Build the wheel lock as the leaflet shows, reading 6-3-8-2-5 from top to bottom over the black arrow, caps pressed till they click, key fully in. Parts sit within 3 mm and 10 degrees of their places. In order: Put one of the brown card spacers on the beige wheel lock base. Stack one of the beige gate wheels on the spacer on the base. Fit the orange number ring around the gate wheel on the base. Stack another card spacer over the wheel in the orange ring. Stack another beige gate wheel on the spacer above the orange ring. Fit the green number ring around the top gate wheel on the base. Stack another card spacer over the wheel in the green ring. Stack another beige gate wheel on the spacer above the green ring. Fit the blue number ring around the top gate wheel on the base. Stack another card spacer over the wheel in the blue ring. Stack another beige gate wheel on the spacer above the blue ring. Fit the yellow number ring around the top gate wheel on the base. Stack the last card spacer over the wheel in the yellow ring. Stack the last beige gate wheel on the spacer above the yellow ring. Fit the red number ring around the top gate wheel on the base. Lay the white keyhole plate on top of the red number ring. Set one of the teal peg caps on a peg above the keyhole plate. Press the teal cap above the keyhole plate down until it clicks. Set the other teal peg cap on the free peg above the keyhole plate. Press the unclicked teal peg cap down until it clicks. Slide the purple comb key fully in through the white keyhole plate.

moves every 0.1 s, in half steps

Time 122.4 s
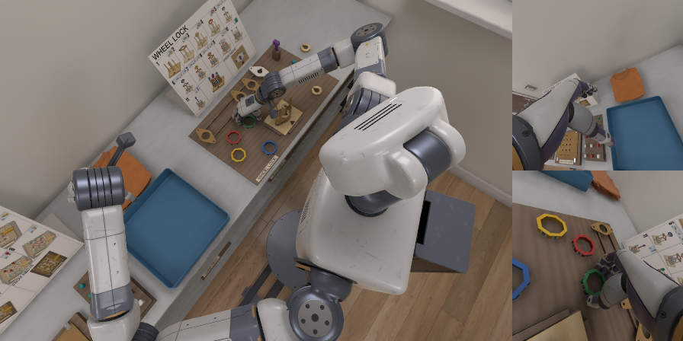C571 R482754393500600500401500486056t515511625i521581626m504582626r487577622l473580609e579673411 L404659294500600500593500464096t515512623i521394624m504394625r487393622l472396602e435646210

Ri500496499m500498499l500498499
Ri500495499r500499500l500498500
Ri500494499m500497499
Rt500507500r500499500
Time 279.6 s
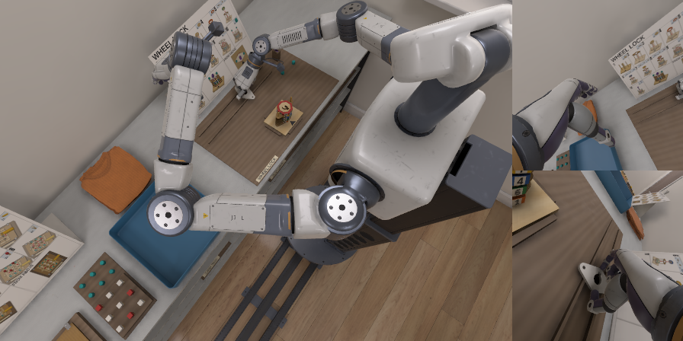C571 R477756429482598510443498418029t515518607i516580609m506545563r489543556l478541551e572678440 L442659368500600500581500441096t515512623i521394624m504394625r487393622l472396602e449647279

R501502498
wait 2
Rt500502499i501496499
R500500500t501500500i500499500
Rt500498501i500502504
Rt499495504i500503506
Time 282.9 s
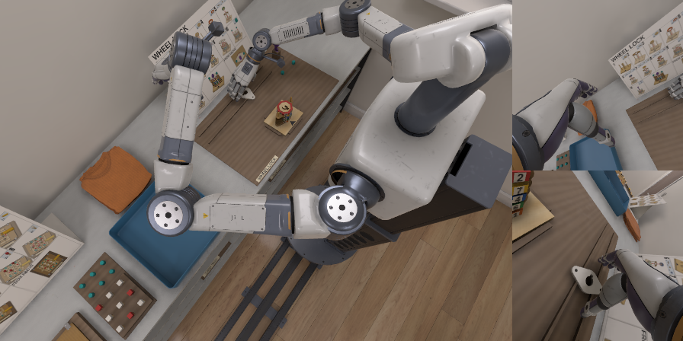C571 R477750429482598510443498418096t515488623i521606624m504606625r488607622l472603603e573674441 L442659368500600500581500441096t515512623i521394624m504394625r487393622l472396602e449647279

R503492497495502491500i500488501m500488500l501491505
R504486495493504486500t500514500i500487500m500488500r500490499l501490504
R507484494492504483500i500489500m500488500r500490500
R504488495491502485500t500504500i500499500m500499500l500497501
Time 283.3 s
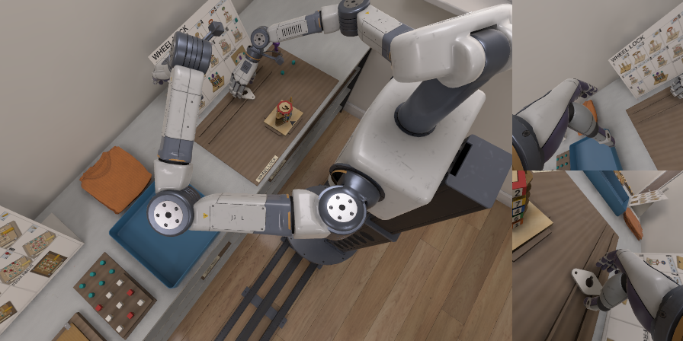C571 R478748428489599507441499419070t515505624i521590625m504591625r488593622l473591608e571673441 L442659368500600500581500441096t515512623i521394624m504394625r487393622l472396602e449647279

R503494497t500509500i500497500m500499500r500493500l500496501e487488499
Rt500503500i500499500m500499500r500496500e493490501
R502498501501500498500t500505500i500496500m500496500
Rt500498500i500496500
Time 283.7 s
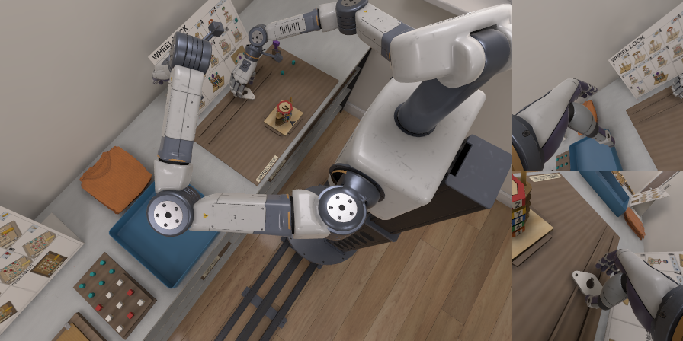C571 R479747428493600504441499419062t515511624i521587625m504588625r488585622l473587609e570671441 L442659368500600500581500441096t515512623i521394624m504394625r487393622l472396602e449647279

Rt500502500i500498500m499500500
Rt500498500i500499500m500497500
hold
hold
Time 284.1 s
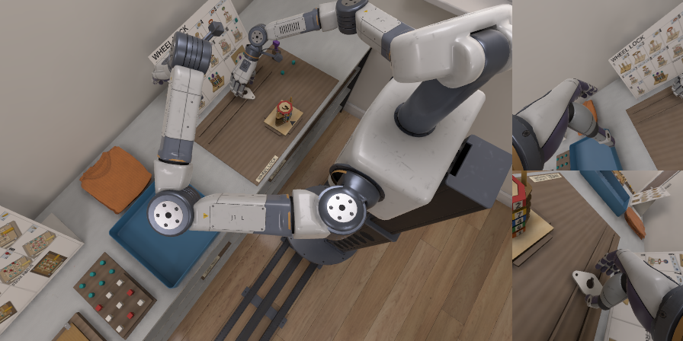C571 R479747428494600505441500419060t515510624i521585625m504585625r488585622l473587609e570671441 L442659368500600500581500441096t515512623i521394624m504394625r487393622l472396602e449647279

R498506499
R496512498497502501500
R494520499
R496524500
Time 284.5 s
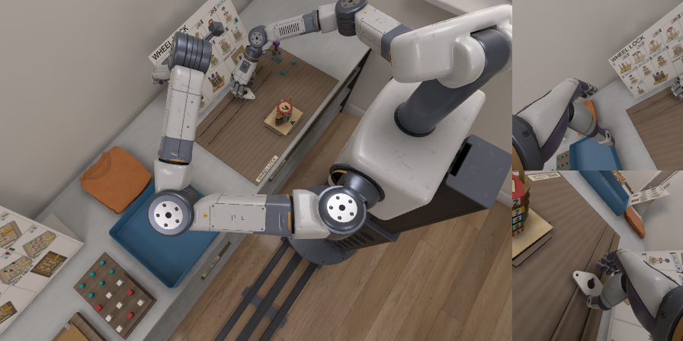C571 R479749428493600503440499420060t515510624i521585625m504584625r488585622l473587609e569672441 L442659368500600500581500441096t515512623i521394624m504394625r487393622l472396602e449647279

R496528500
R497528501
R497524501
R499516502
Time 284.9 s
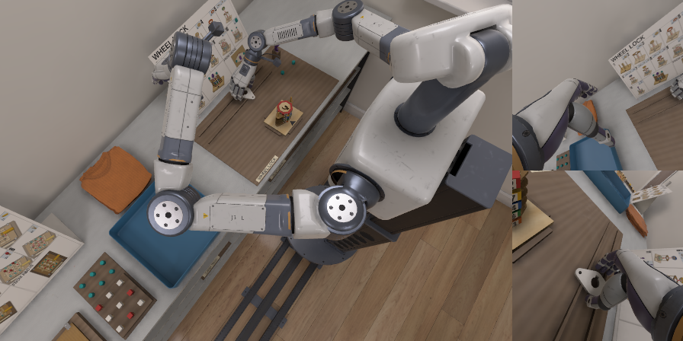C571 R478754428493600503441499420060t515510624i521585625m504584625r488585622l473587609e567675439 L442659368500600500581500441096t515512623i521394624m504394625r487393622l472396602e449647279

hold
hold
R500502500
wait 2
Rt500505500i500495500m500495500r500495500l500495500
hold
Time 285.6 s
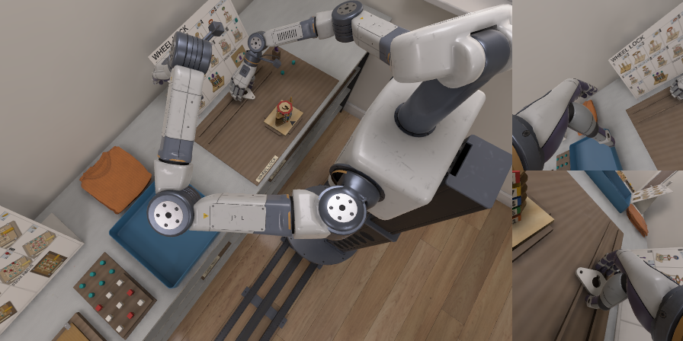C571 R478755428493600503441498420058t515510624i521584625m504583625r488585622l473585609e567676438 L442659368500600500581500441096t515512623i521394624m504394625r487393622l472396602e449647279

Rt500505500i500495500m500495500l500496500
Rt500504500i500495500m500496500r500495500l500496500
Ri500498500m500499500r500493500l500495500
Rt500508500i500497500m500499500
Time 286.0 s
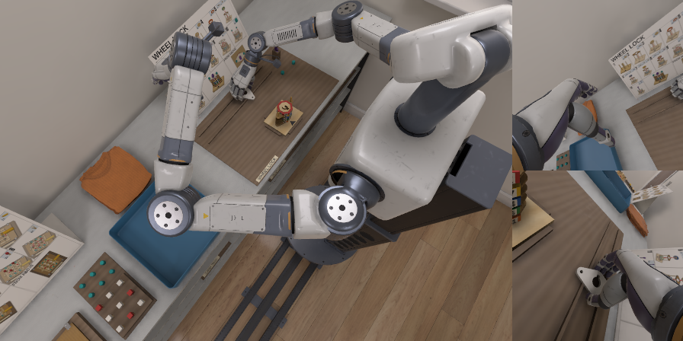C571 R478754428493600503441498420050t515514624i521579625m504579626r488578622l473578609e567676438 L442659368500600500581500441096t515512623i521394624m504394625r487393622l472396602e449647279

Rt501512499i500496500m500498499r500497500
Rm500497499
R499502502500500500500t501512498i500492499m500494499r500498500l500498500
hold
Rt500511499l500498500
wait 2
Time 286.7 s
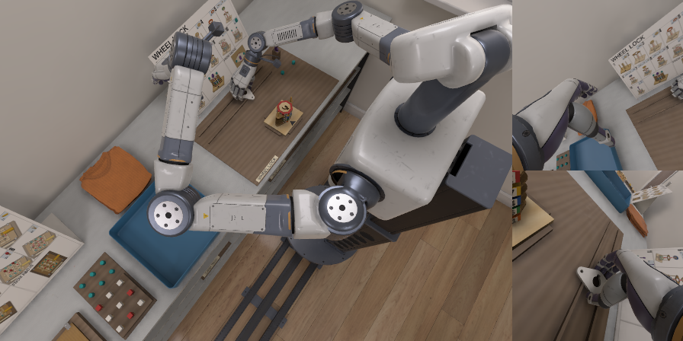C571 R478755428493600503441498420048t515516625i521579625m504579626r488576622l472575609e567676438 L442659368500600500581500441096t515512623i521394624m504394625r487393622l472396602e449647279

R515478491500486500500
R531450479501466498500
R556408459500438500500i500494499r500497500
R576380442501414498500e520436529
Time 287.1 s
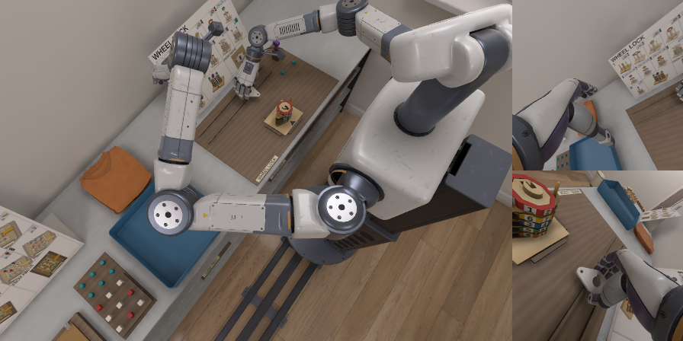C571 R484744423492600502463499407048t515515625i521578625m504579626r488573622l472575609e570673441 L442659368500600500581500441096t515512623i521394624m504394625r487393622l472396602e449647279

R599360426501392498500e518428528
R608362419501378498500e506428520
R611392418499376497500e498448510
R608428421499378497500e486462502
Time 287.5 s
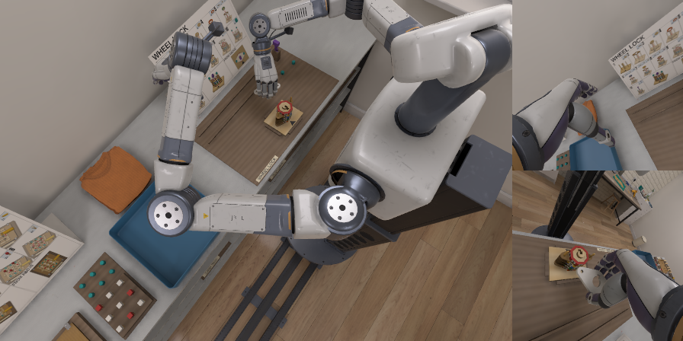C571 R504721408492600497537500407048t515515625i521578625m504579626r488573622l472575609e573660445 L442659368500600500581500441096t515512623i521394624m504394625r487393622l472396602e449647279

R596482431500392496500
R578526443500412496500
R552554462500442496500
R527556479499468497500
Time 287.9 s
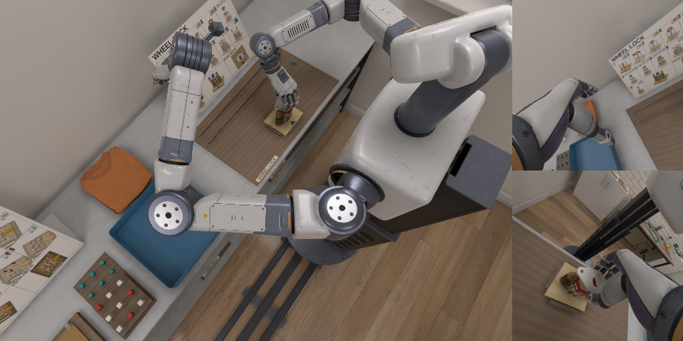C571 R518725398496600494578500438048t515515625i521578625m504579626r488573622l472575609e570660444 L442659368500600500581500441096t515512623i521394624m504394625r487393622l472396602e449647279

R510538493
R503516497
hold
R500500500500500500500
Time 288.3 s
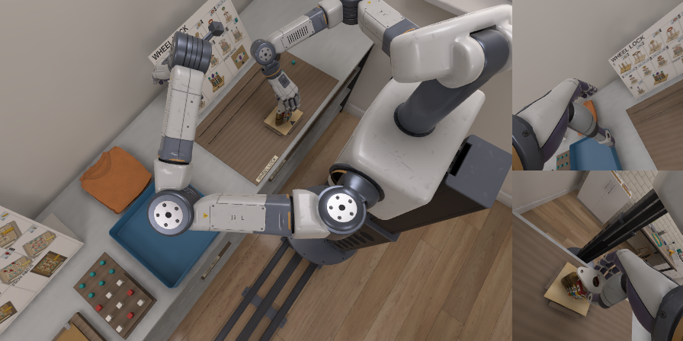C571 R518729398496600494580499440048t515515625i521578625m504579626r488573622l472575609e569663443 L442659368500600500581500441096t515512623i521394624m504394625r487393622l472396602e449647279

R500500500
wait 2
R500500500499500502500
R499500502496500505500
R499502502495500506500
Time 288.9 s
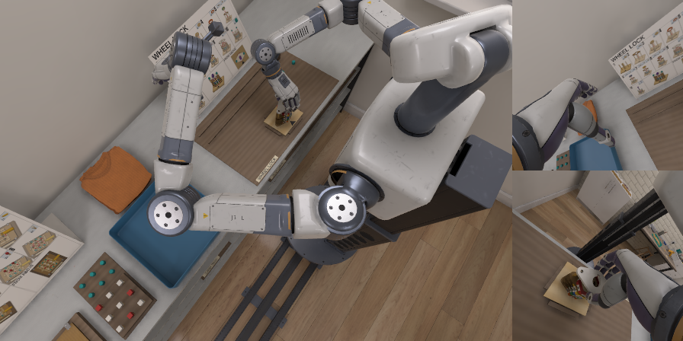C571 R518729398495600493580500440048t515515625i521578625m504579626r488573622l472575609e570663444 L442659368500600500581500441096t515512623i521394624m504394625r487393622l472396602e449647279

R501504503495500506500
R502504501
R500504500497500501500
R499504497
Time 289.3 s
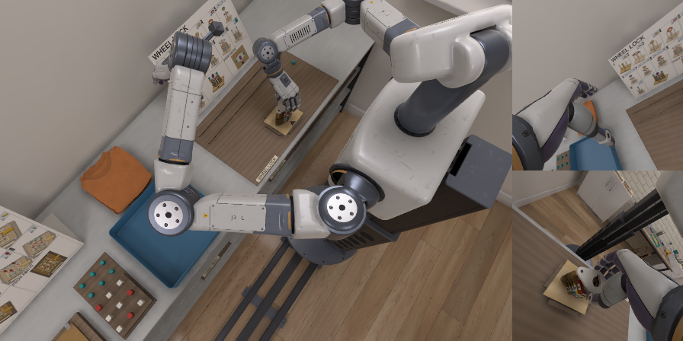C571 R518730398492599491580500440048t515515625i521578625m504579626r488573622l472575609e572664444 L442659368500600500581500441096t515512623i521394624m504394625r487393622l472396602e449647279

R500504500
R500504500
R500504500
R500504500
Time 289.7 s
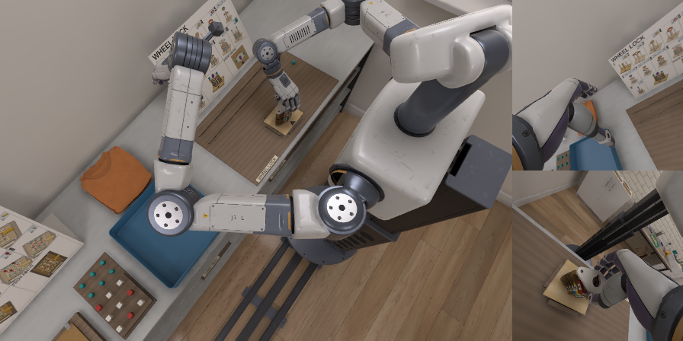C571 R518730398493599490580500440048t515515625i521578625m504579626r488573622l472575609e572664444 L442659368500600500581500441096t515512623i521394624m504394625r487393622l472396602e449647279

R500504500
R500504500
R500504500
hold
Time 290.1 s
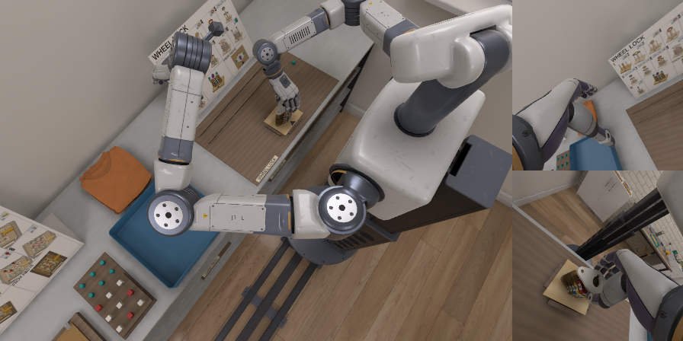C571 R518731398493599490580500440048t515515625i521578625m504579626r488572622l472575609e572665444 L442659368500600500581500441096t515512623i521394624m504394625r487393622l472396602e449647279

R500502500
hold
hold
hold
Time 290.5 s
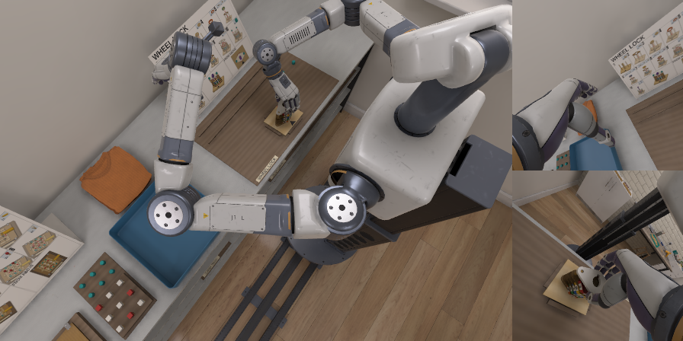C571 R518731398493599490580500440048t515515625i521578625m504579626r488572622l472575609e572665444 L442659368500600500581500441096t515512623i521394624m504394625r487393622l472396602e449647279

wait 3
R499500502
hold
hold
R502500501
R503500499
